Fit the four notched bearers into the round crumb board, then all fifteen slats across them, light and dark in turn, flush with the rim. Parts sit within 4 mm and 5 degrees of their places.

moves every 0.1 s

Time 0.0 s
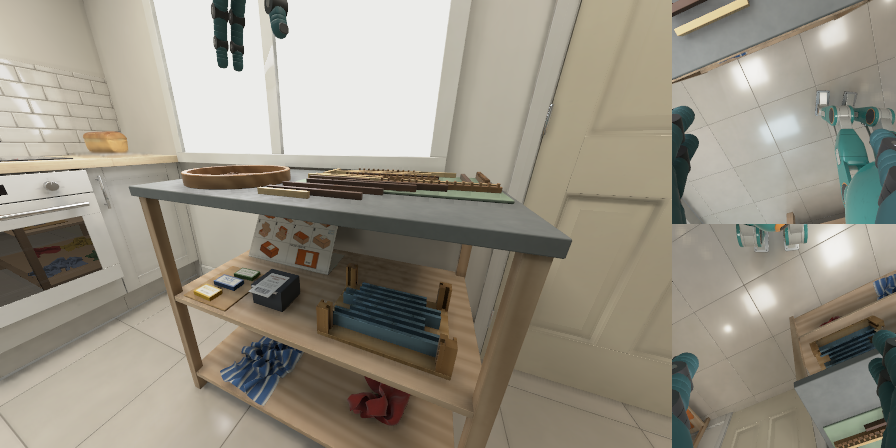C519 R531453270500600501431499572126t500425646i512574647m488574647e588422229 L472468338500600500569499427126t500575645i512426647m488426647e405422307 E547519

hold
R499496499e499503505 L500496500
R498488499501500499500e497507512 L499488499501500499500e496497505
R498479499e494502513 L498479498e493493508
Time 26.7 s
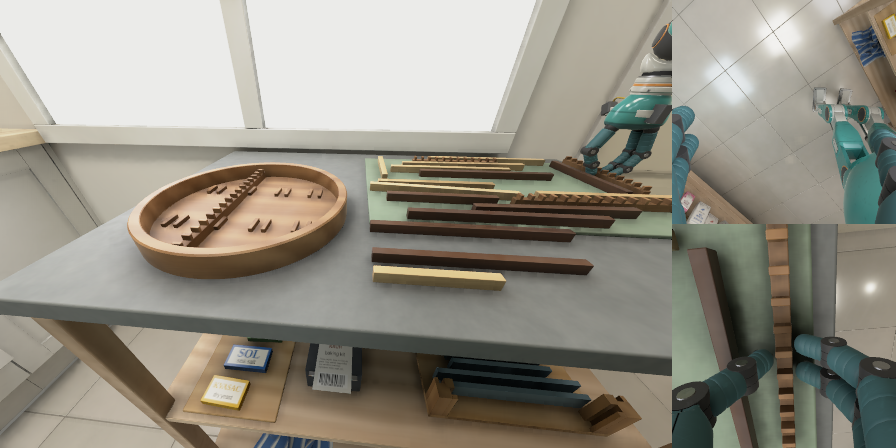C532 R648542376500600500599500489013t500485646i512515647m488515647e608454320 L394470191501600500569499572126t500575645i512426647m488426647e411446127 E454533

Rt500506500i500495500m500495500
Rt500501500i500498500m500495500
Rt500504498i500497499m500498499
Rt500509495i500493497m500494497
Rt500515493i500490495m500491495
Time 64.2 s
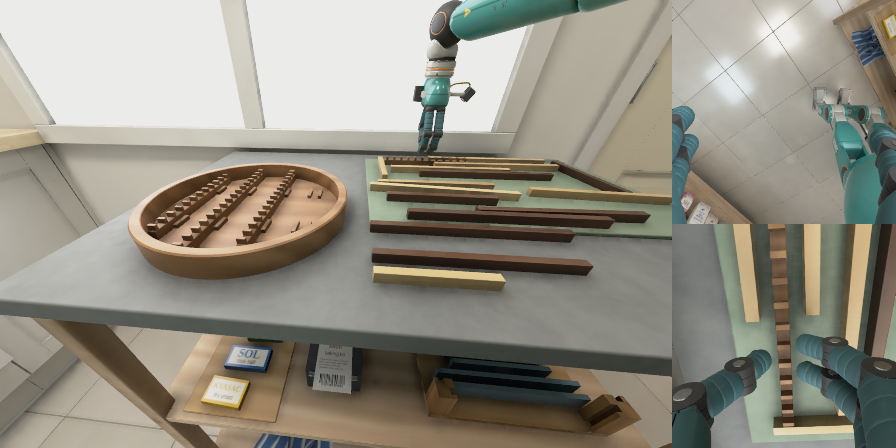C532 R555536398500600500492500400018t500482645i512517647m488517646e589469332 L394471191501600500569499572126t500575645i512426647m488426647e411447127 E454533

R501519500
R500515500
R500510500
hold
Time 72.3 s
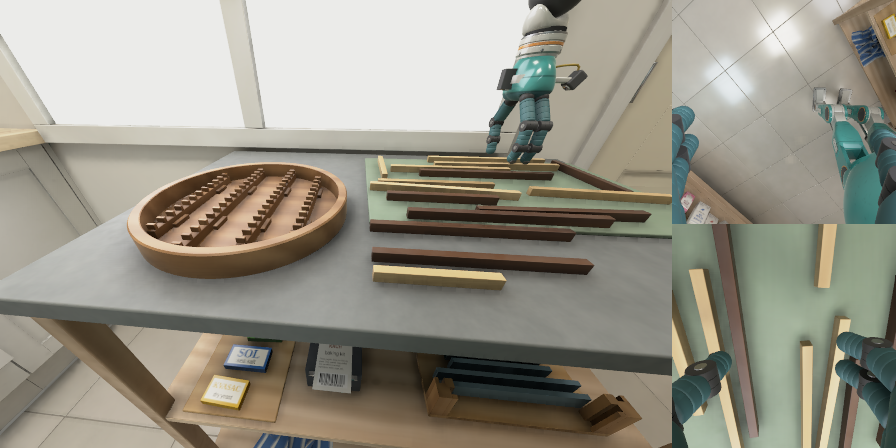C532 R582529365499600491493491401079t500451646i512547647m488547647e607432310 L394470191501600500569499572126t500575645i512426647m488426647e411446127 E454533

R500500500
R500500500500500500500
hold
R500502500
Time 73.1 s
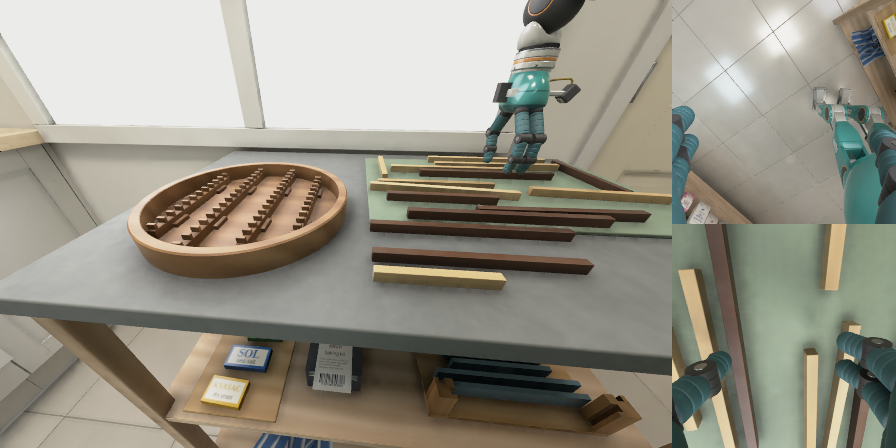C532 R582534365499600491493491401079t500451646i512547647m488547647e607435312 L394470191501600500569499572126t500575645i512426647m488426647e411446127 E454533

R500513500
R500508499
R500504496
R499502491
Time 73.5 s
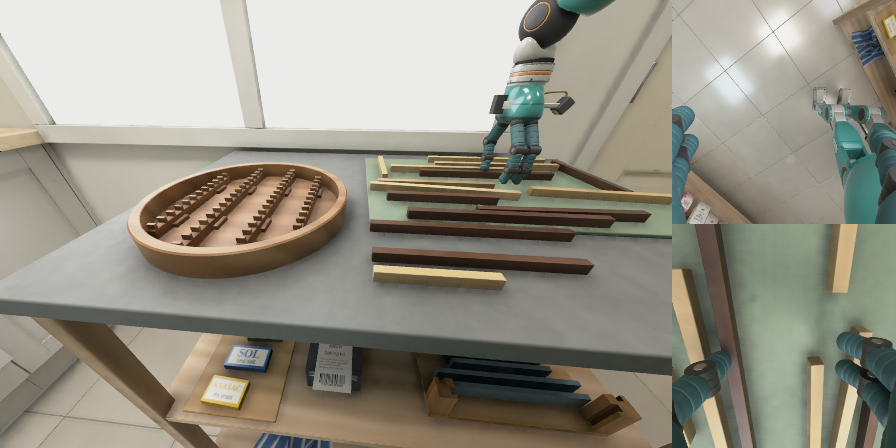C532 R582538365499600491493491401080t500450646i512547647m488547647e607437313 L394470191501600500569499572126t500575645i512426647m488426647e411446127 E454533

R499502488t500501500
R499501489
R499499493t500503500
R500495497
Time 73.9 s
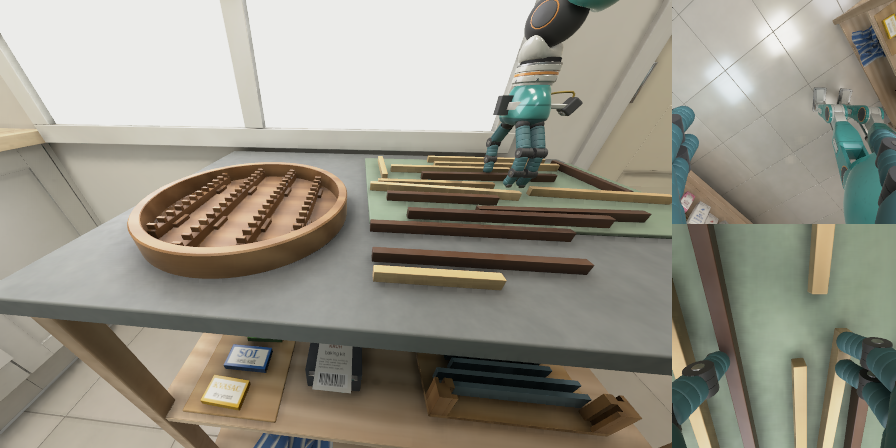C532 R582538361499600492493492401080t500450646i512547647m488547647e607434312 L394470191501600500569499572126t500575645i512426647m488426647e411446127 E454533

R500487499e503496495
R500482500
R500487500t500499500
hold
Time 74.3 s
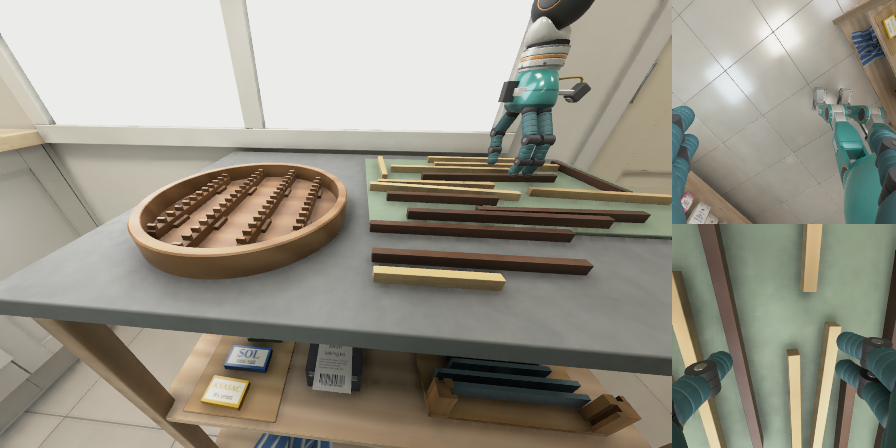C532 R582533360499600491493491401078t500452646i512547647m488547647e607432309 L394470191501600500569499572126t500575645i512426647m488426647e411446127 E454533

hold
hold
R500492500
R500485500
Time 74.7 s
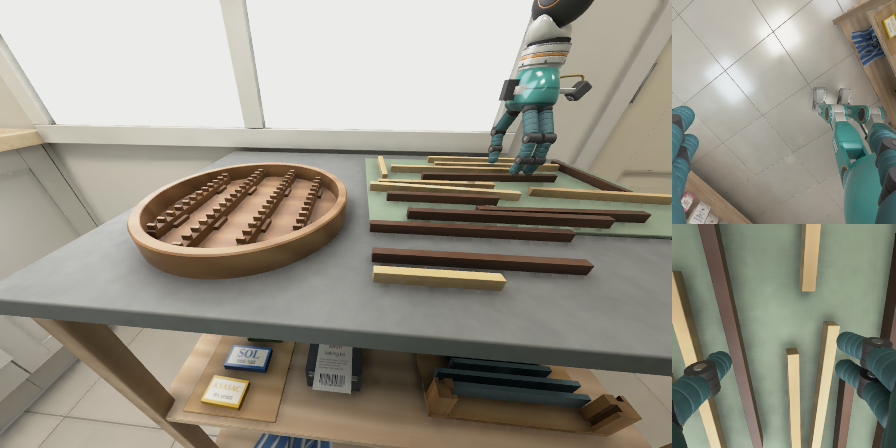C532 R582532360499600491493491401079t500451646i512547647m488547647e607431309 L394470191501600500569499572126t500575645i512426647m488426647e411446127 E454533

R500485500
R500491500
R500496500
hold
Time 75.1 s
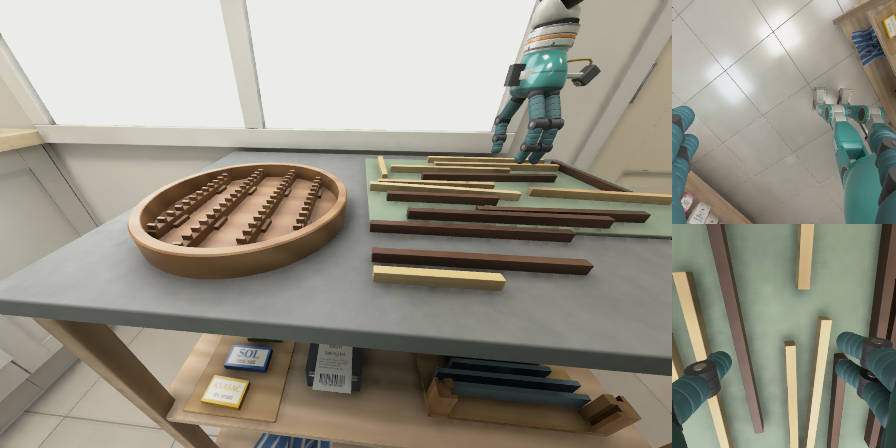C532 R582527360499600491493491401079t500451646i512547647m488547647e607429307 L394470191501600500569499572126t500575645i512426647m488426647e411446127 E454533

R499500500
hold
hold
Rt500496501i500504501m500504501
Rt500489502i500513501m500513501
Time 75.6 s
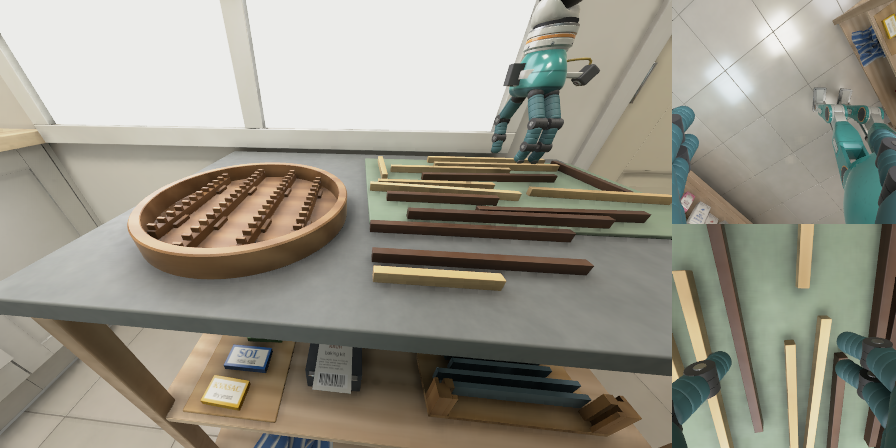C532 R582527360499600491493491401081t500450646i512548647m488548647e607429307 L394470191501600500569499572126t500575645i512426647m488426647e411446127 E454533

Rt500481501i500521500m500521500
Rt500482500i500521499m500521499
Rt500485498i500515498
Rt500492499m500507499
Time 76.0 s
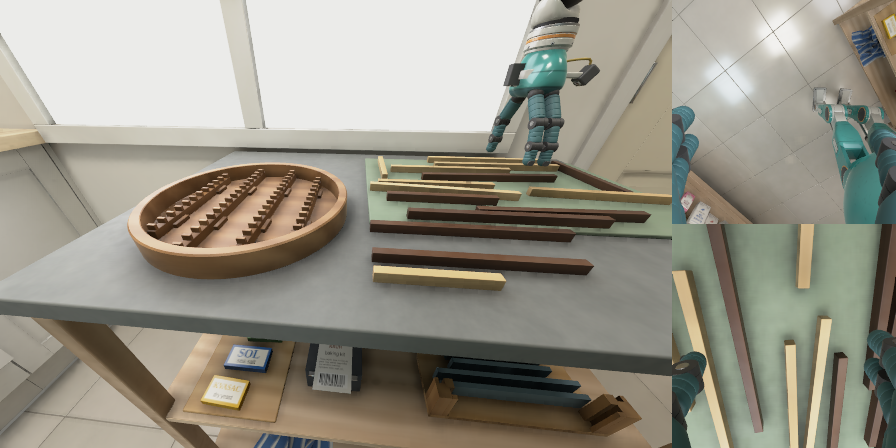C532 R582527360499600491493491401126t500429647i512572647m488572647e607429307 L394470191501600500569499572126t500575645i512426647m488426647e411446127 E454533

Rt500496499
hold
Rt500504500i500496500m500496500
R499500502t500512500i500488500m500488500
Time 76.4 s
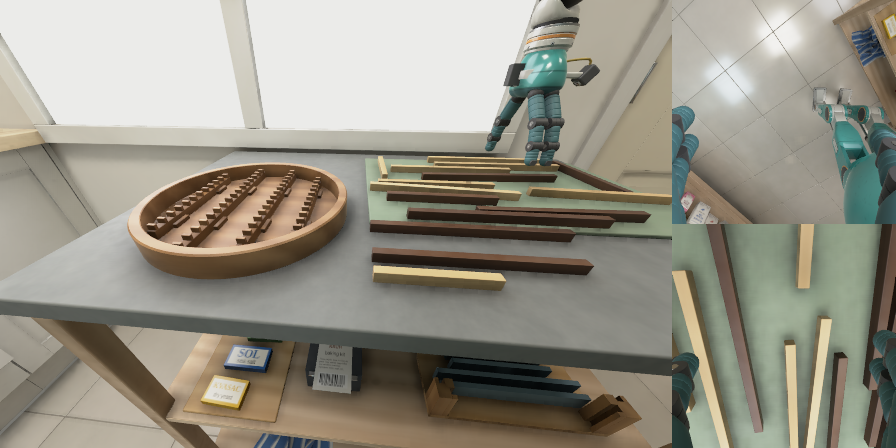C532 R582527360499600491493491401126t500425646i512574646m488574647e607429307 L394470191501600500569499572126t500575645i512426647m488426647e411446127 E454533

R498501503i500488500m500488500
R497502505t500510499i500489499m500489499
R495502508501500500500t500507500i500489500m500489500
R494502509t500506500i500488500m500489500
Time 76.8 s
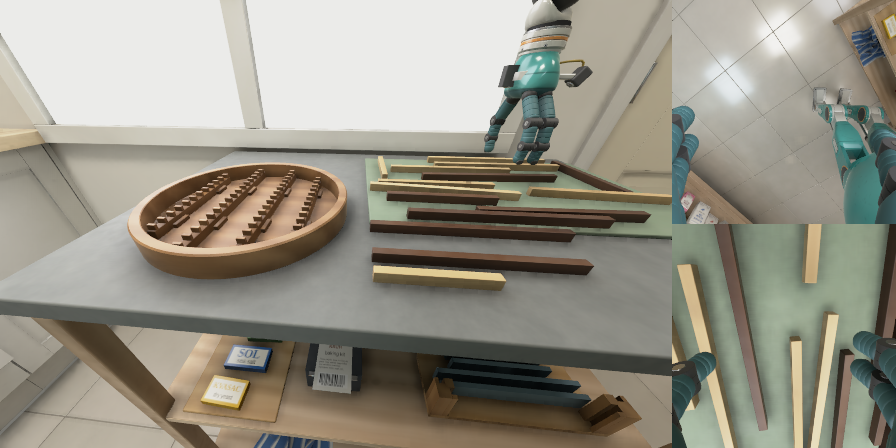C532 R580528363499600491493491401100t500440646i512557646m488558647e607431309 L394470191501600500569499572126t500575645i512426647m488426647e411446127 E454533

R494503509502500500500t500505500i500487500m500488500
R494503509t500506500i500488497m500488498
R494503508501500500500t500507499i500488491m500488493
R494502509501500500500t500508500i500487485m500487487
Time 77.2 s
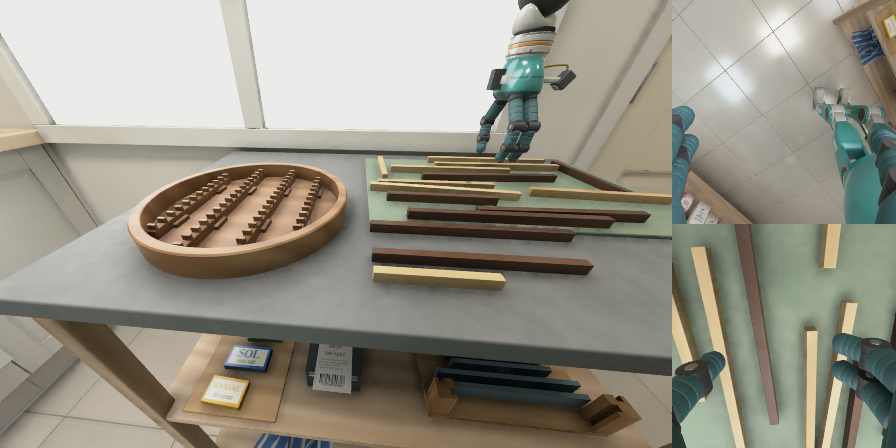C532 R578529366499600493493493400077t500447646i512541643m488542644e607434311 L394470191501600500569499572126t500575645i512426647m488426647e411446127 E454533

R494502509501500500500t500509498i500488487m500488486
R494503509501500500500t500509494i500489493m500490491
R494503509502500500500t500510491i500490498m500490496
R493503509t500511488i500487500m500490499
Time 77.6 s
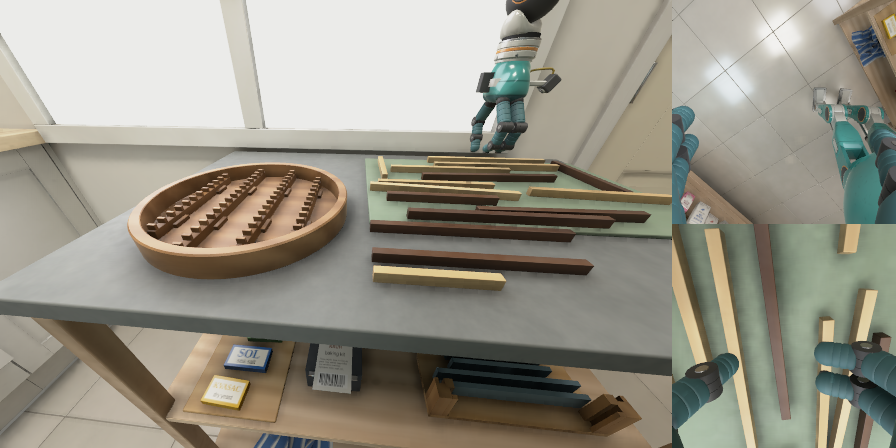C532 R575530370499600495493495400051t500459640i512526631m488528631e607438314 L394470191501600500569499572126t500575645i512426647m488426647e411446127 E454533

R493502509t500511489i500494499m500489499
R494502509501500500500t500509493i500494500m500495500
R494502509502500499500t500507497m500495500
R494503508t500506499i500497500
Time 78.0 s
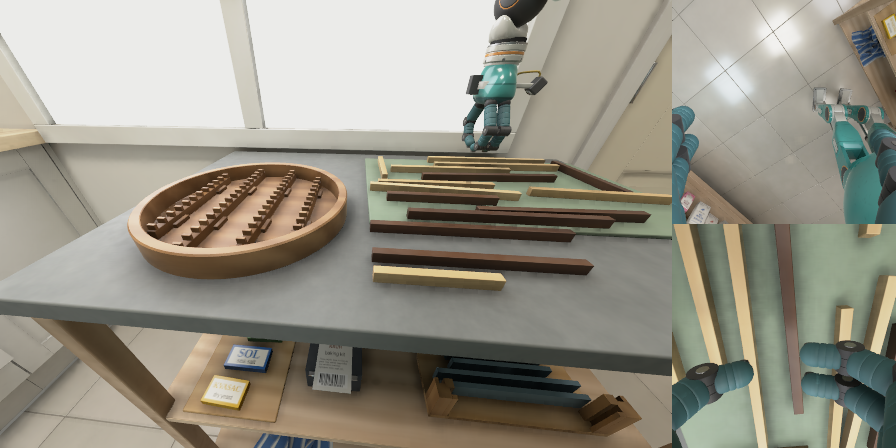C532 R572531374500600497493497400030t500472630i512518631m488519631e606442316 L394470191501600500569499572126t500575645i512426647m488426647e411446127 E454533

R494503508501500500500t500505500
R494503509501500500500t500507500
R494502509501500500500t500506500
R494503509501500500500t500505500
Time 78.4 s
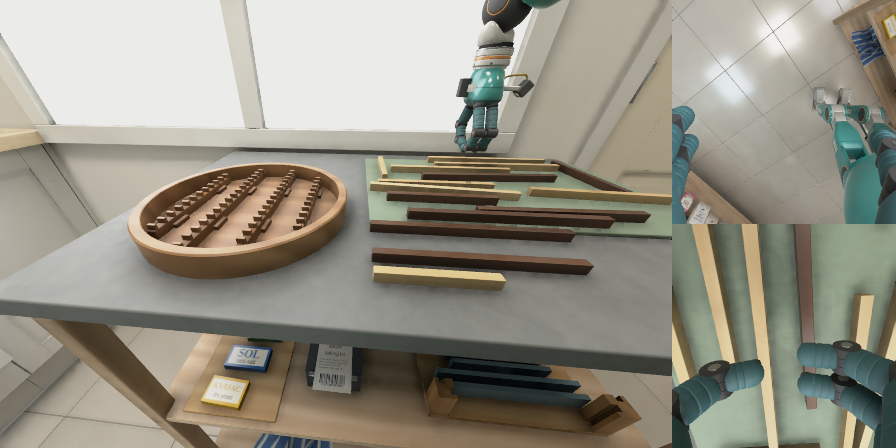C532 R570532377500600498493498400022t500478630i512517631m488517631e605446319 L394470191501600500569499572126t500575645i512426647m488426647e411446127 E454533

R494502509502500500500t500501499i500498499m500499499
R494502508t500502500i500500499m500501500
R494502508501500500500i500501500m500501500
R495503507501500500500i500501500m500500501
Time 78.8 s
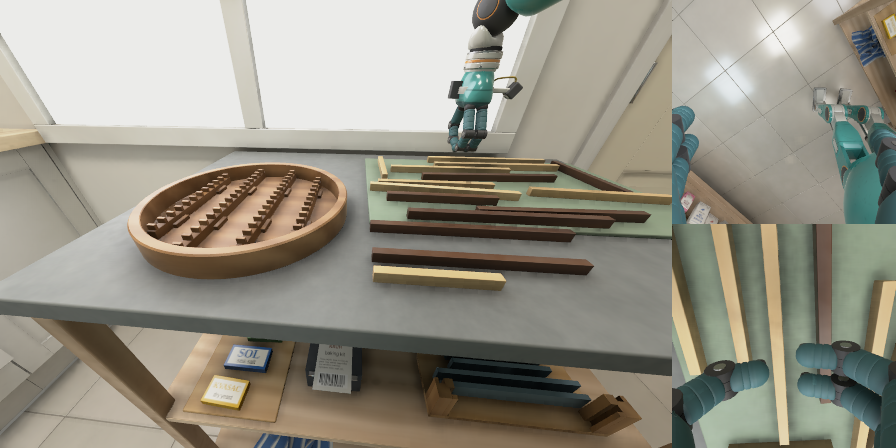C532 R567533382500600500493500400018t500482629i512516630m488517630e604450321 L394470191501600500569499572126t500575645i512426647m488426647e411446127 E454533

R497501505
R499500502
hold
hold
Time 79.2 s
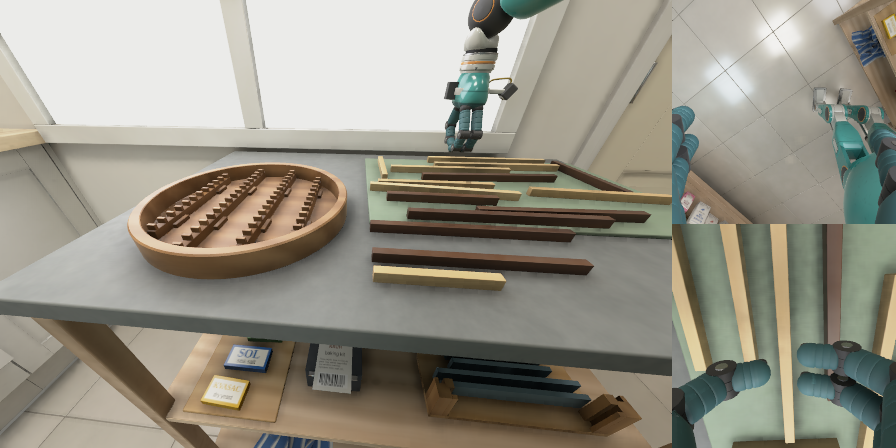C532 R566533383500600501493500400017t500482630i512517630m488516631e604451322 L394470191501600500569499572126t500575645i512426647m488426647e411446127 E454533

R500509499
R500518499
R500521500
R500519500
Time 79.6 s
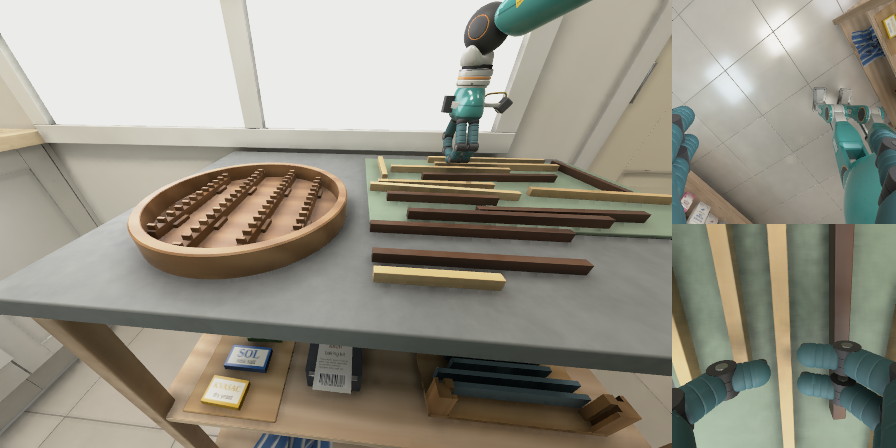C532 R566540383500600500493500400017t500482630i512517630m488516631e603454323 L394470191501600500569499572126t500575645i512426647m488426647e411446127 E454533

R500515500
R500510500
hold
R500501500
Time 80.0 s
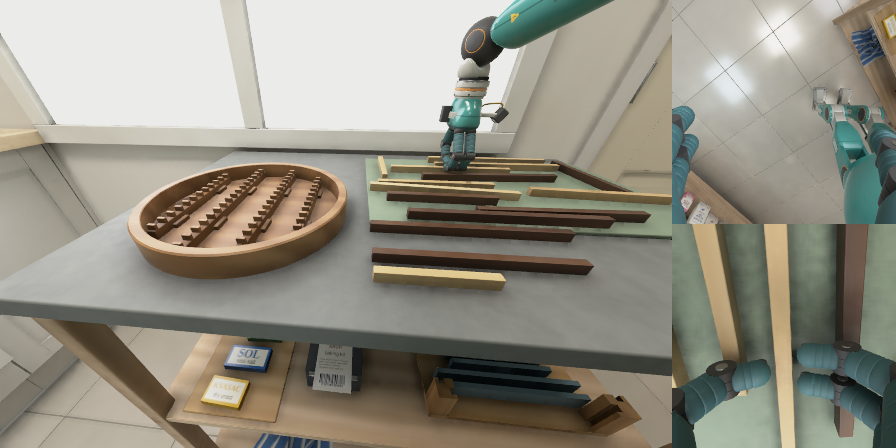C532 R566544383500600501493500400017t500482629i512517630m488516631e603457324 L394470191501600500569499572126t500575645i512426647m488426647e411446127 E454533

hold
hold
Rt500505500i500495500m500494499
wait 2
Rt500503500i500495500m500495500
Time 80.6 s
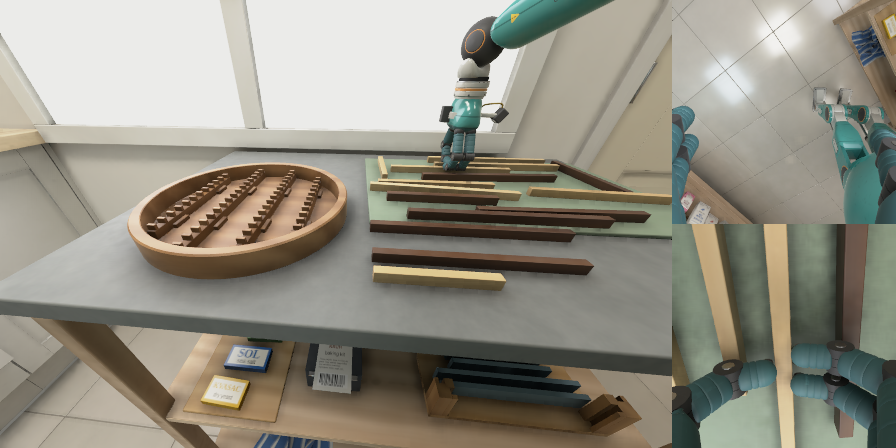C532 R566544383500600501493500400008t500487629i512512630m488511630e603457324 L394470191501600500569499572126t500575645i512426647m488426647e411446127 E454533

Rt500503500i500495500m500496500
Rt500499500m500501500
Rt500501498i500500499m500499499
Rt500503497i500498498m500498498
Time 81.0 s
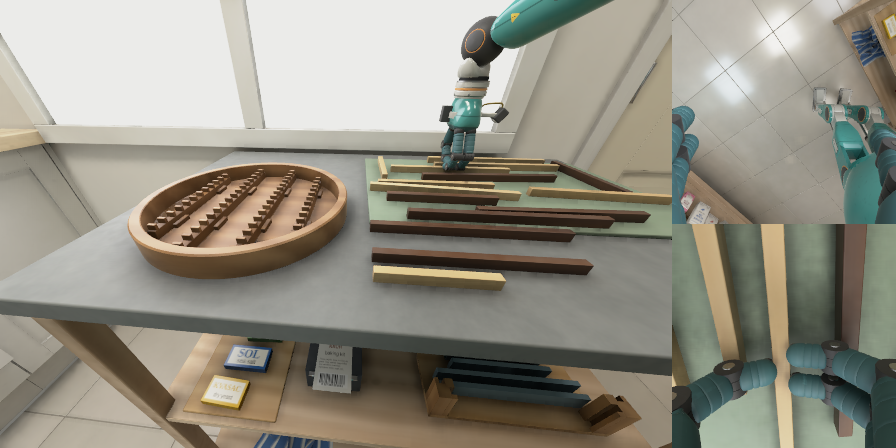C532 R566544383500600501493501400006t500486630i512510631m488510631e603457324 L394470191501600500569499572126t500575645i512426647m488426647e411446127 E454533

Rt500505497i500497498m500496498
hold
R500499500t500505497m500495498
R500497500i500496498
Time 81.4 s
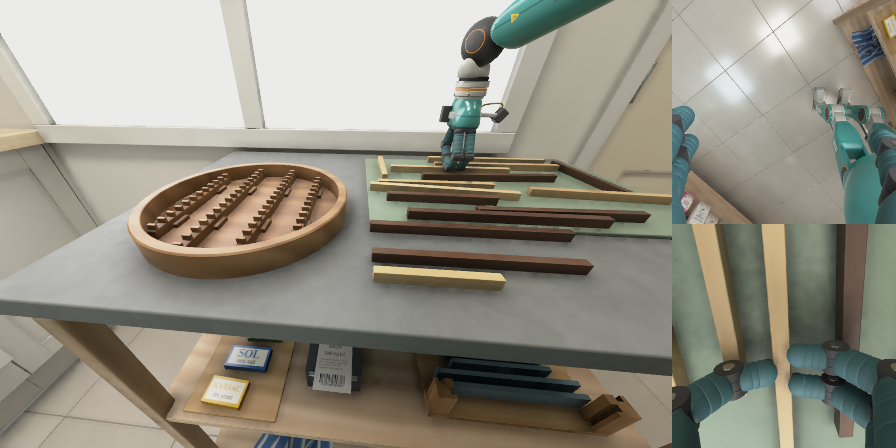C532 R566544383500600501493500400006t500487629i512510630m488510630e603457324 L394470191501600500569499572126t500575645i512426647m488426647e411446127 E454533

R500492500
R500485500
R494474498
R482461495
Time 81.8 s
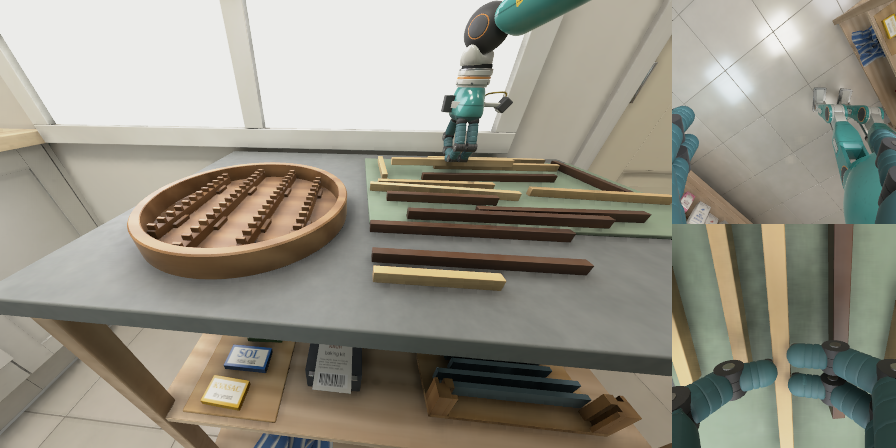C532 R565537382500600501493501400006t500487630i512510630m488510631e603453323 L394470191501600500569499572126t500575645i512426647m488426647e411446127 E454533

R467461491
R452476486
R443490483
R439497482
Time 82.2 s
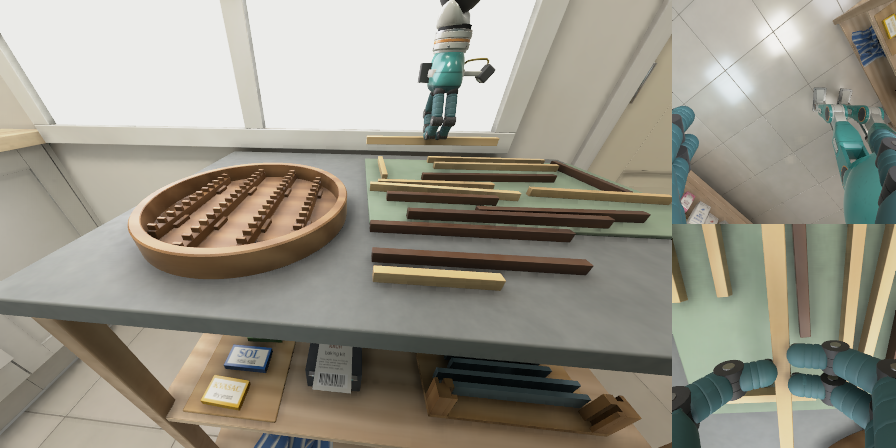C532 R546526377500600501493501400006t500487630i512510630m488510631e600455325 L394470191501600500569499572126t500575645i512426647m488426647e411447127 E454533

R439499482
R439500482
R439500482
R439501482
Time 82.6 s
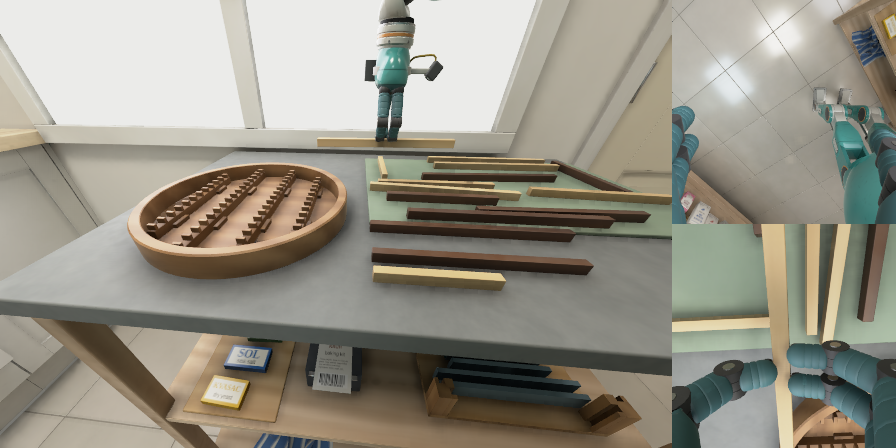C532 R520525368500600500492500400006t500487630i512510630m488510631e586466333 L394470191501600500569500572126t500575645i512426647m488426647e411446127 E454533

R439501483e454517515
R439500483
R439501483
R439504482
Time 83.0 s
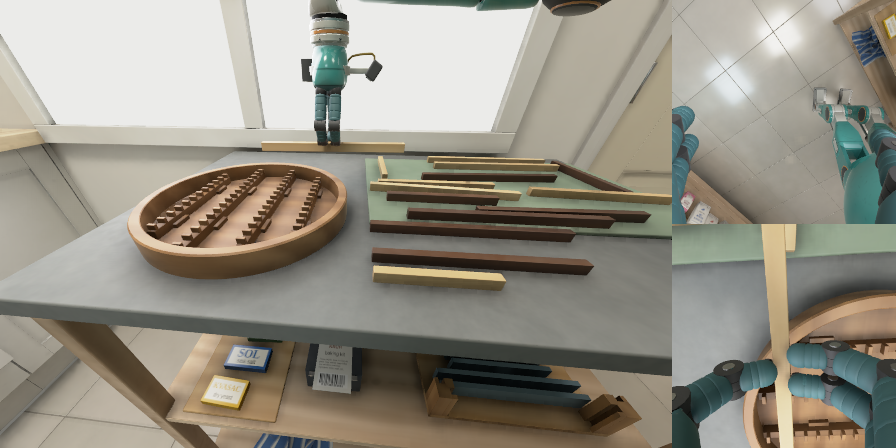C532 R493526360500600500492500400006t500487630i512510630m488510631e565473338 L394470191500600500569500572126t500575645i512426647m488426647e411446127 E454533

R441506482
R442510482
R450511485
R465510490
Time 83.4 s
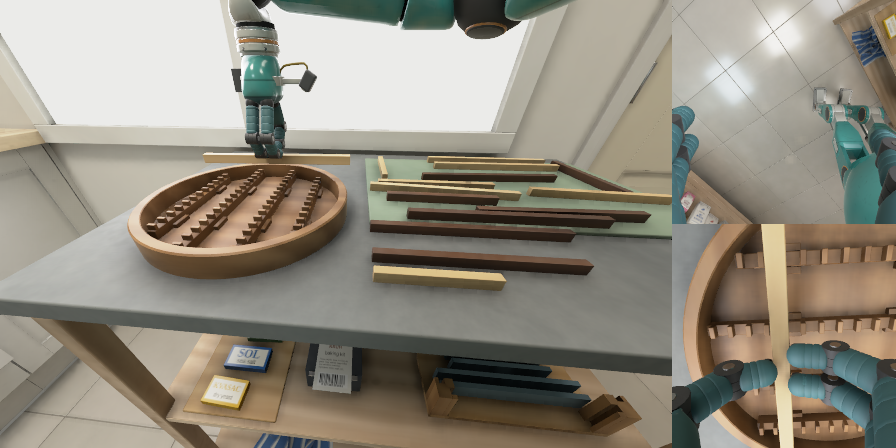C532 R469529353500600500492500400006t500487630i512510630m488510631e542478337 L394470191501600500569500572126t500575645i512426647m488426647e411446127 E454533

R481507495
R493504498
hold
hold
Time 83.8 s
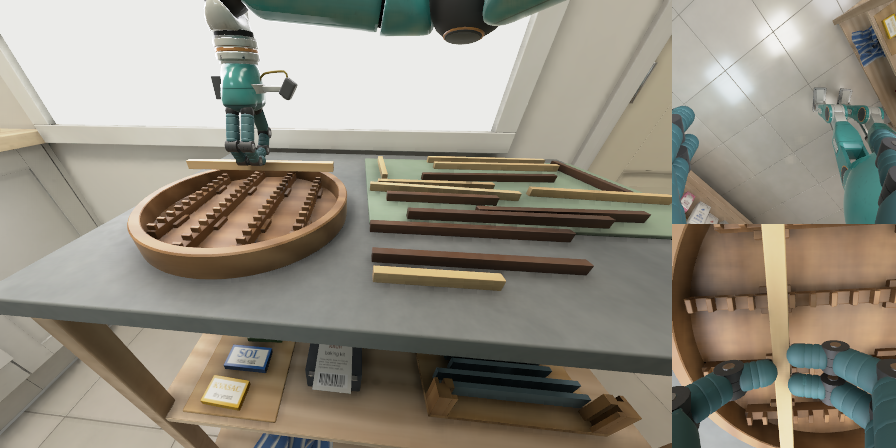C532 R464531351499600500492500400006t500487630i512510630m488510631e537479336 L394470191501600500569499572126t500575645i512426647m488426647e411446127 E454533

hold
R500506499496500501500
R500512499491500501500
R500514500491500501500
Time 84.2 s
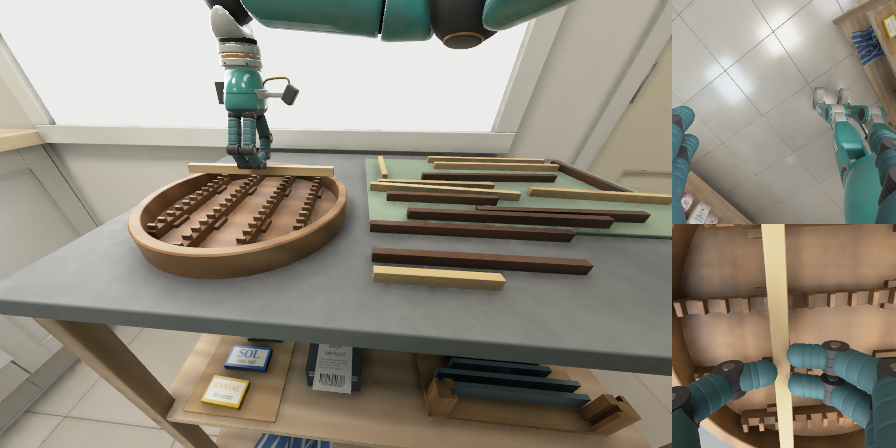C532 R464534351499600494492494401006t500487630i512510630m488510631e537481336 L394470191501600500569499572126t500575645i512426647m488426647e411446127 E454533

R500511500494500501500
R500509500
R500507500
R500504502
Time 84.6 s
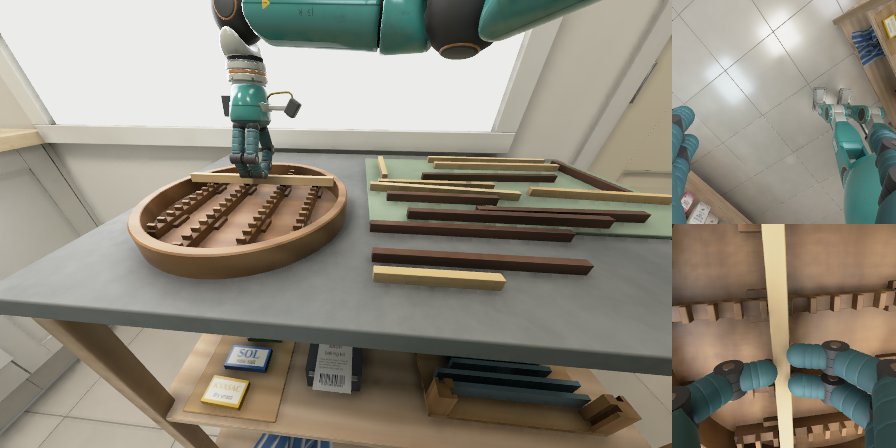C532 R464538351498599488492488401006t500487630i512510630m488510631e537483335 L394470191501600500569499572126t500575645i512426647m488426647e411446127 E454533

R500501503501500500500
R500501500507500499500
R500502497512500499500
R500503498509500499500
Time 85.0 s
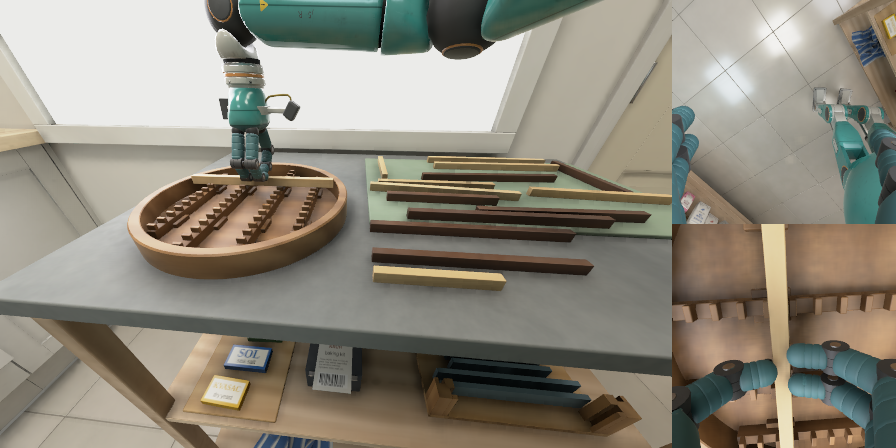C532 R464539351499600498492498400006t500487630i512510630m488510631e538483335 L394470191501600500569499572126t500575645i512426647m488426647e411446127 E454533

R500503500
R500502500
hold
hold
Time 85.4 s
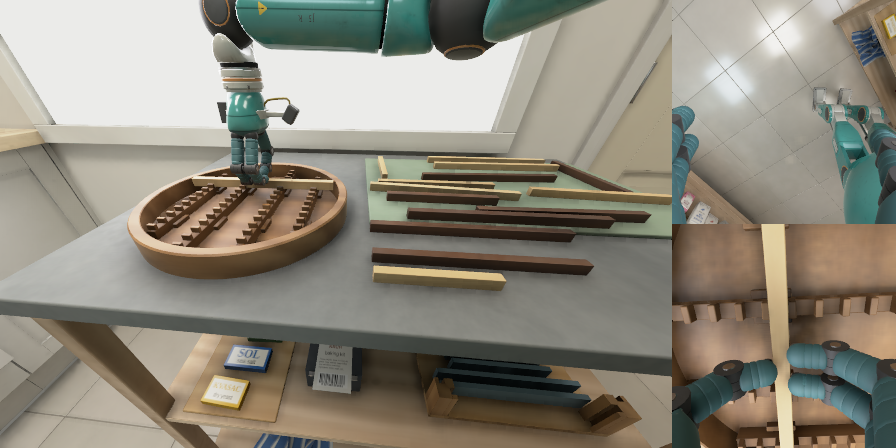C532 R464540351499600501492500400006t500487630i512510630m488510631e538483335 L394470191501600500569499572126t500575645i512426647m488426647e411446127 E454533

hold
Rt500503499i500498499m500497499
R500499500t500499500i500499500m500499500
R500497500t500498500i500502500m500502500
R500494500t500497500i500503500m500503500
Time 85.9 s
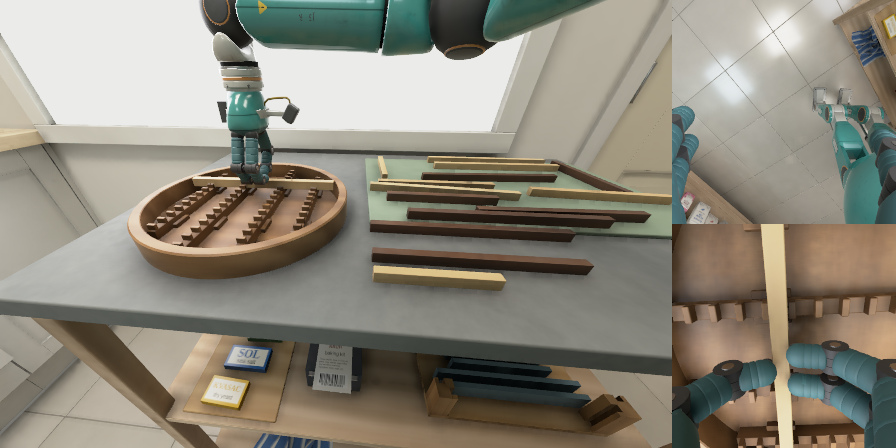C532 R464539351499600500492500400007t500486630i512510630m488510631e538483335 L394470191501600500569499572126t500575645i512426647m488426647e411446127 E454533

R501487500t500496500i500506500m500507500
R506480501500498500500i500505500
R521472503500492500500i500504500
R538470504500487500500
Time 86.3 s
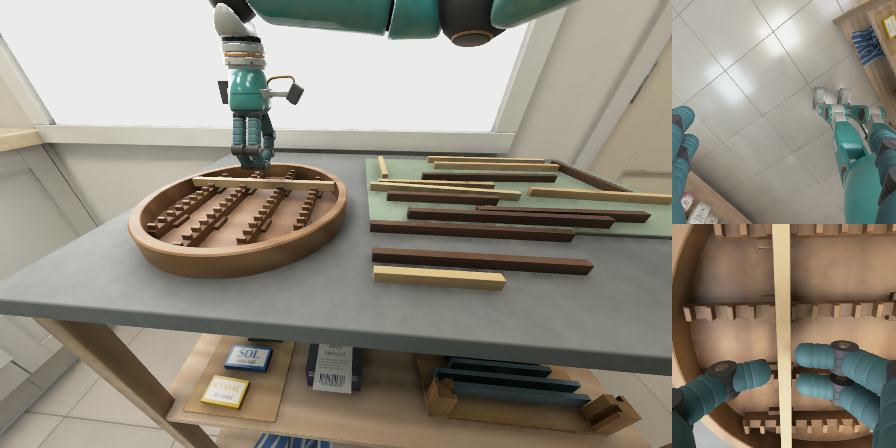C532 R468531351499600501497501400016t500482630i512516630m488516631e542479337 L394470191501600500569499572126t500575645i512426647m488426647e411446127 E454533

R551480506500485500500
R558492506500485500500
R561498507499485500500
R561499507499484499500
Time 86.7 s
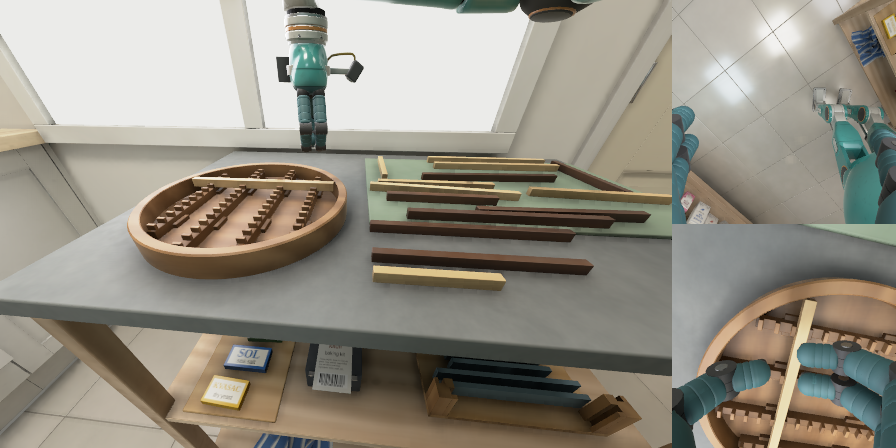C532 R492525354498600501520501402017t500482630i512517631m488517631e566473338 L394470191501600500569499572126t500575645i512426647m488426647e411446127 E454533

R561500506500484499500
R561500506500485500500
R561500507499485500500
R561500507499484500500
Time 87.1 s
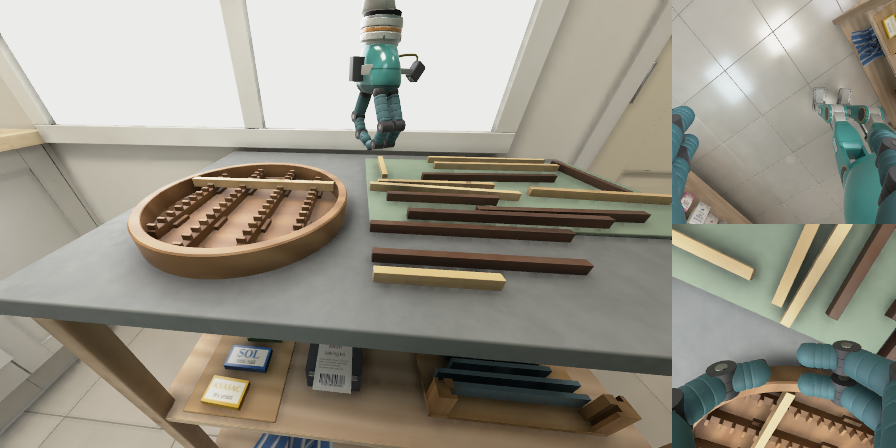C532 R518525358499600501542501409017t500482630i512517631m488517631e589463332 L394470191501600500569499572126t500575645i512426647m488426647e411446127 E454533

R561500507500484499500
R560500507500485499500
R561500507500485500500
R561500507500484500500
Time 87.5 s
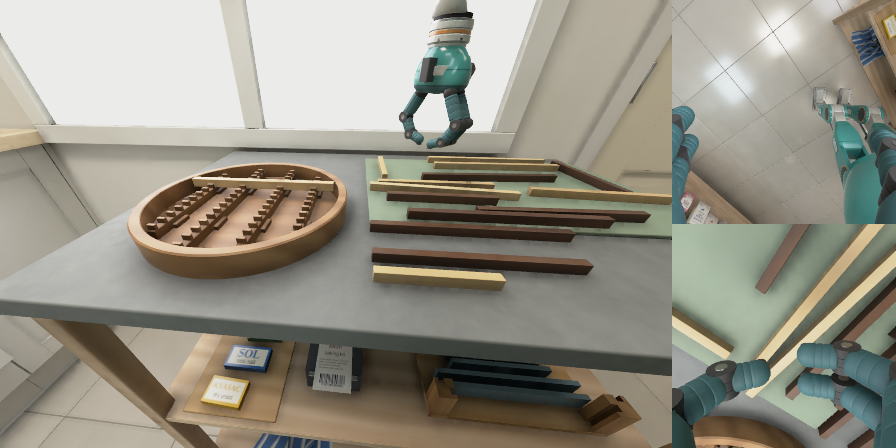C532 R545526361499600501562501422017t500482630i512517631m488517631e604446320 L394470191501600500569499572126t500575645i512426647m488426647e411446127 E454533

R561500507500484500500
R561500507500484500500
R561500507500484500500e506478479
R562500507500484499500
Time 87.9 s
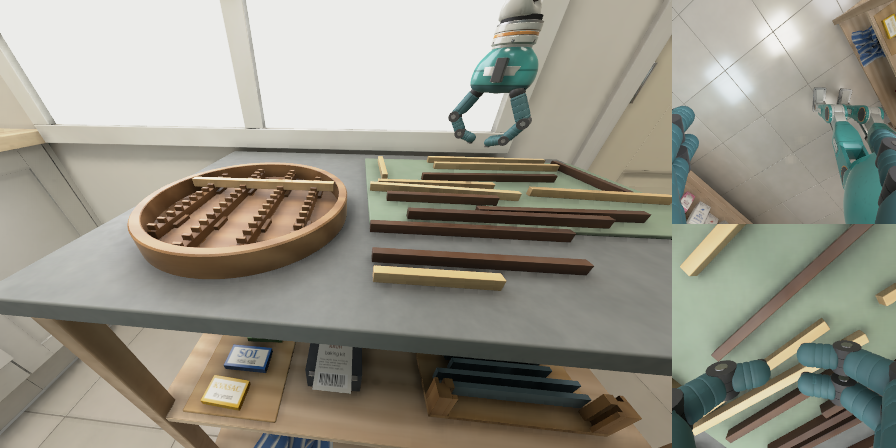C532 R568526364499600501577501436017t500482630i512517631m488517631e608432309 L394470191501600500569499572126t500575645i512426647m488426647e411446127 E454533

R561500507500484500500
R561499507500484500500
R560500507500484500500
R561501506500484499500
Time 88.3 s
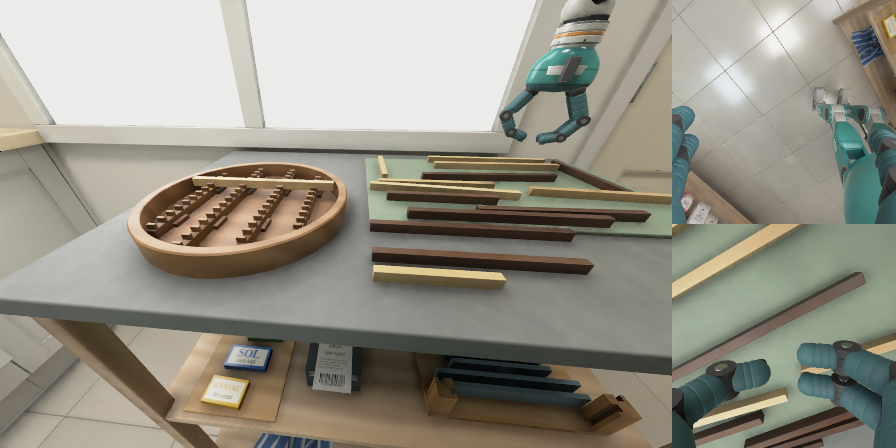C532 R598525368499600500591501458017t500482630i512517631m488517631e610429304 L394470191501600500569499572126t500575645i512426647m488426647e411446127 E454533

R561503506500484499500
R560507507500483499500
R558512507500484500500
R554516506501485500500
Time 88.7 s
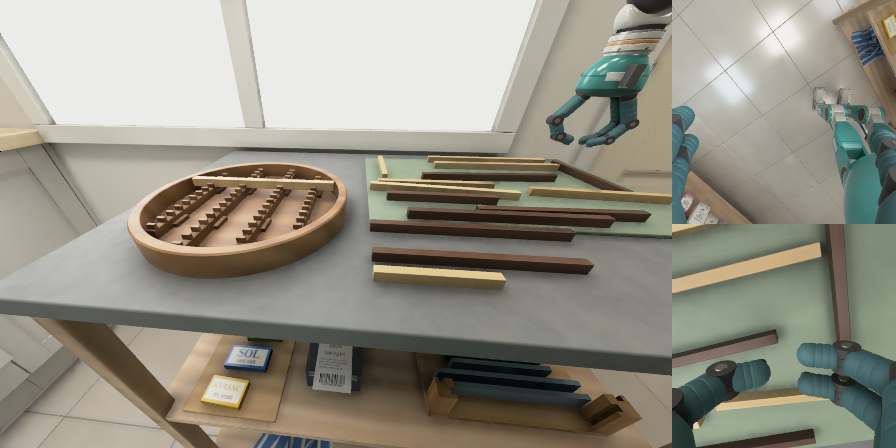C532 R624528371500600500598500480017t500482630i512517631m488517631e612434307 L394470191501600500569499572126t500575645i512426647m488426647e411446127 E454533

R541515505501488499500
R526511503500492499500
R512506501500496499500
hold
